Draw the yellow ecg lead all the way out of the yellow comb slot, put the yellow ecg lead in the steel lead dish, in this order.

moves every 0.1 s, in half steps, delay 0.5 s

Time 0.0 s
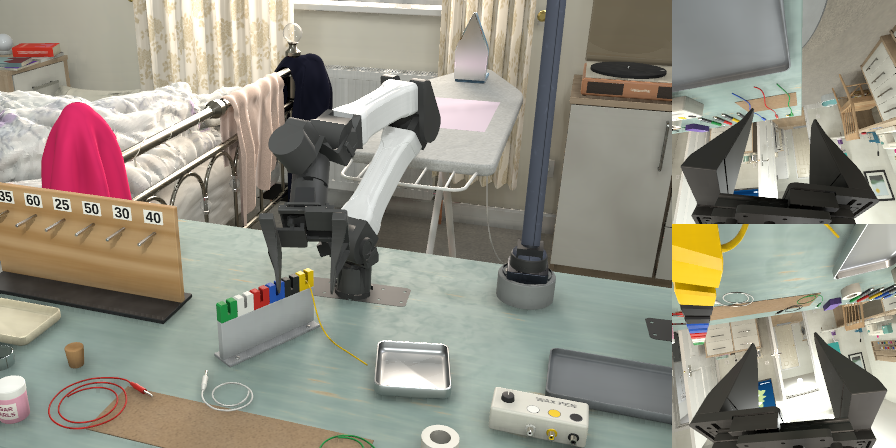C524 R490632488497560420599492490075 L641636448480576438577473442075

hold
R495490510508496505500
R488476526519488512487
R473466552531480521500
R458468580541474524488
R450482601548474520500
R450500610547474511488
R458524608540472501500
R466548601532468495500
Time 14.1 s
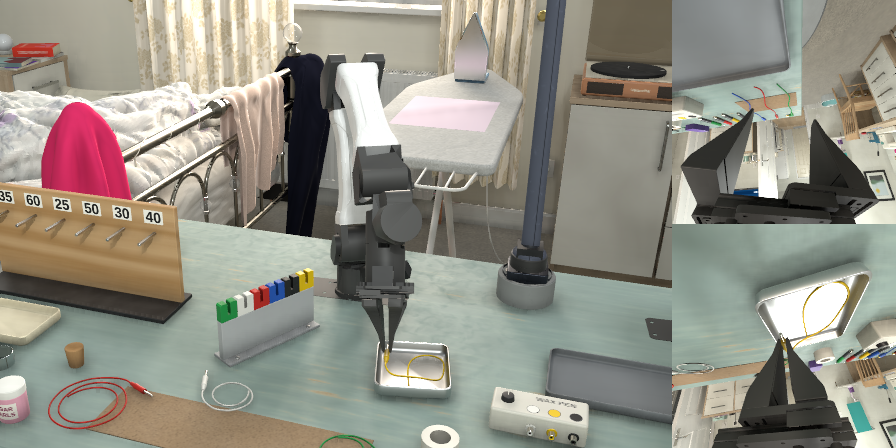C524 R519653482500589454598492483007 L641636448480576438577473442075

R528526499
R519528500
R512524500
hold
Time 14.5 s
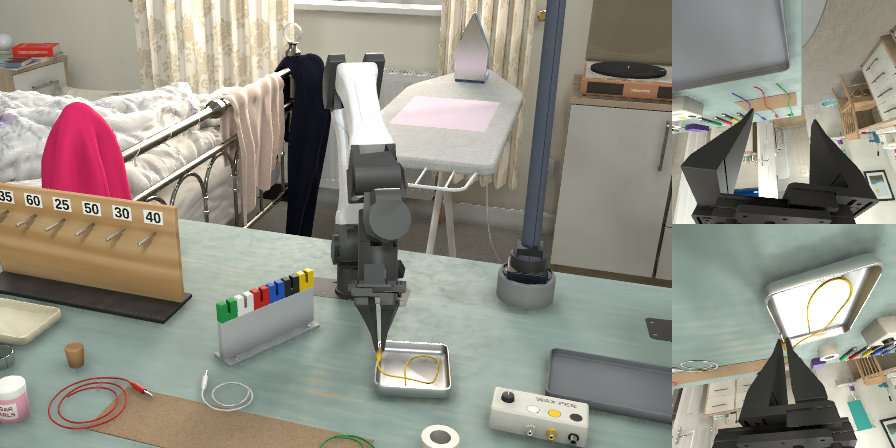C524 R518653482500588453598491483007 L641636448480576438577473442075

hold
R500504500
hold
hold
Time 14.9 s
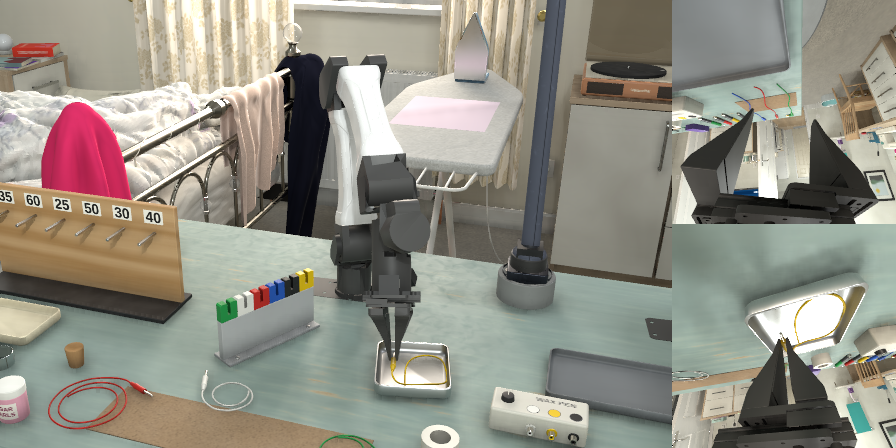C524 R523657482500589454598491483007 L641636448480576438577473442075

R500504500
R500508500500500500512
hold
hold
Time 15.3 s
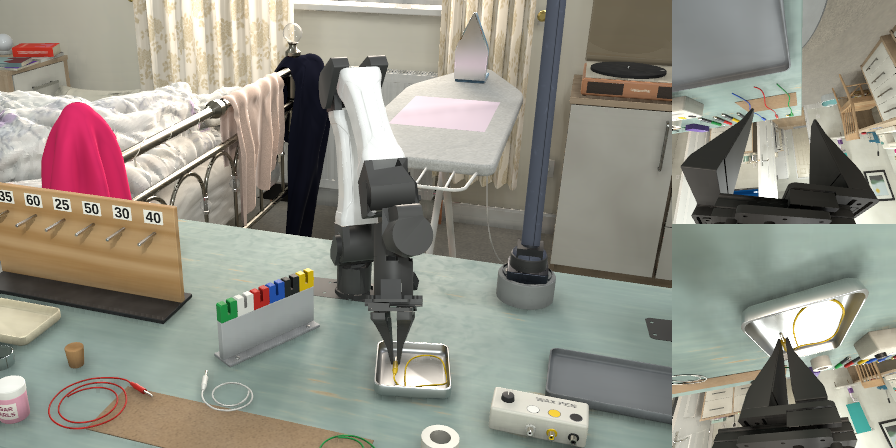C524 R523658482500589454598491483007 L641636448480576438577473442075

hold
R500498500
R500484500
R501464502500500500514
R500438504
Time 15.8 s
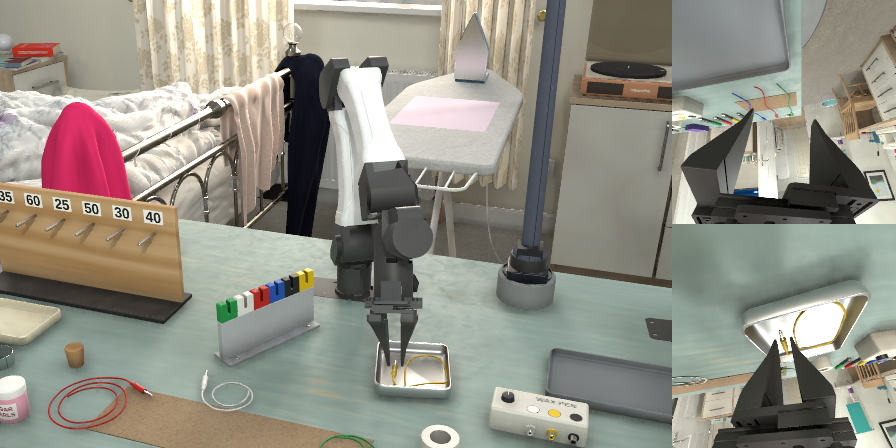C524 R523659482500589454598491483019 L641636448480576438577473442075

R501420509498500501530
R500414516
R501420521500500500521
R499438522
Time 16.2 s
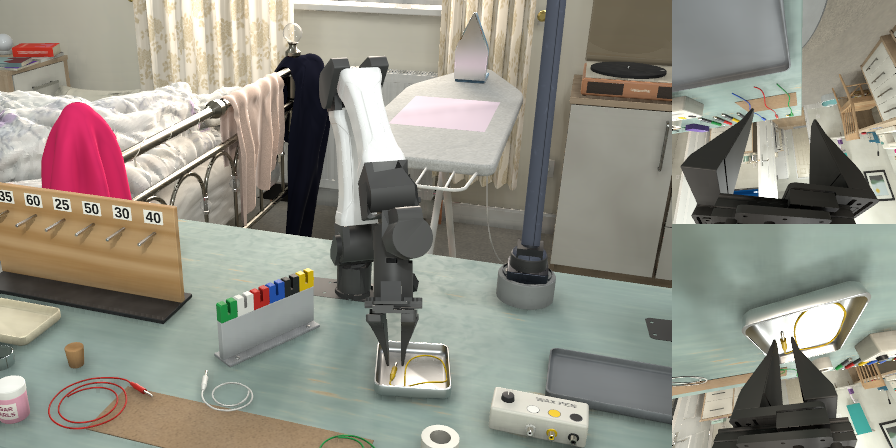C524 R523658482500589454598491483019 L641636448480576438577473442075

R500456516
R501476509
hold
hold
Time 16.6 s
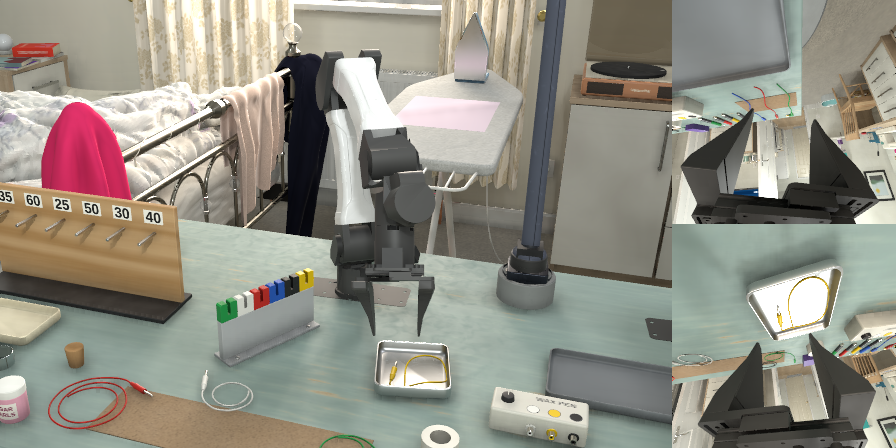C524 R523645484500589454598492483063 L641636448480576438577473442075

hold
hold
hold
hold
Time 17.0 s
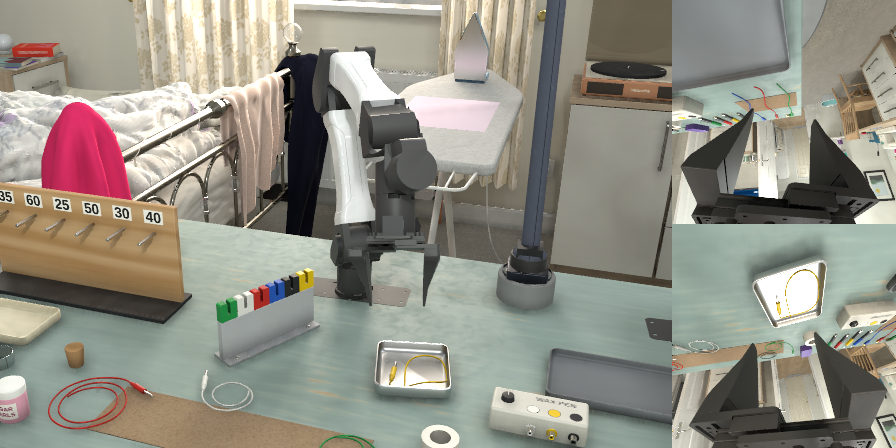C524 R523636487500589454598491483075 L641636448480576438577473442075

hold
hold
hold
hold
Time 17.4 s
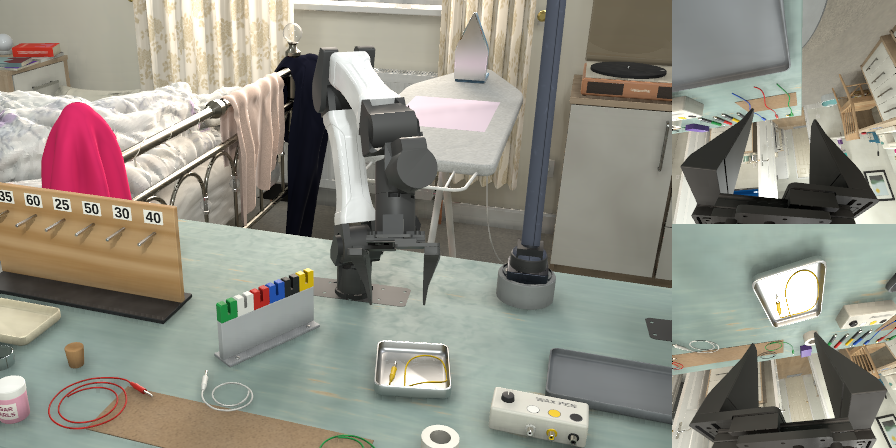C524 R523636487500589454598491483075 L641636448480576438577473442075

hold
hold
hold
hold
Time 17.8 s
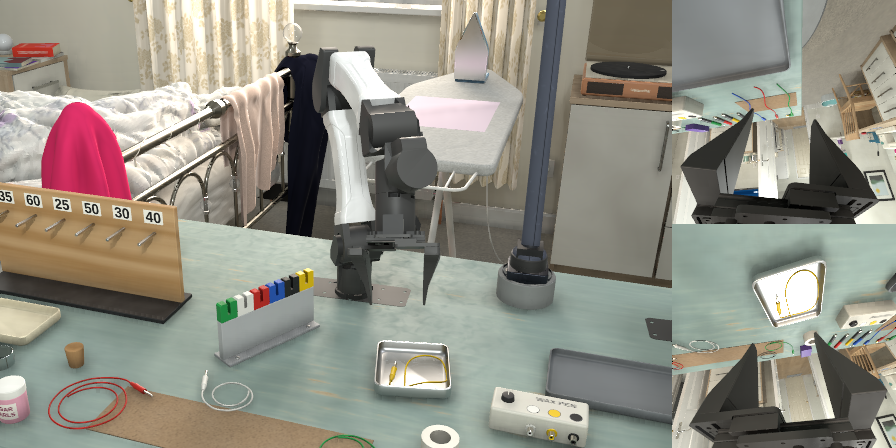C524 R523636487500589454598491483075 L641636448480576438577473442075

hold
hold
hold
hold
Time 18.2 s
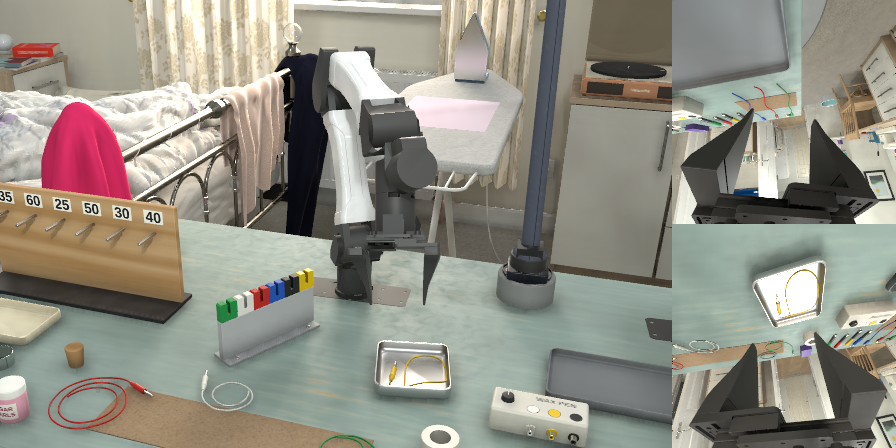C524 R523636487500589454598491483075 L641636448480576438577473442075

done
